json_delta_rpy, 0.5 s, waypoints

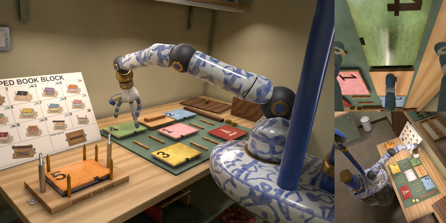R 674 59 76, -1 -29 -96, 85 -50 15, 114, tips 0 -91 143, 76 44 144, -13 8 147. Base. Camera -265 873 508, 64 -71 -31, -72 -69 8

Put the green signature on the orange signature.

{"arm": {"position": {"x": -0.9, "y": 0.5, "z": -35.6}, "thumb": {"thumb_x": 0.0, "thumb_y": -1.2, "thumb_z": -0.6}, "index": {"index_x": -0.5, "index_y": -0.3, "index_z": -0.4}, "middle": {"middle_x": 0.1, "middle_y": -0.1, "middle_z": 0.0}}}
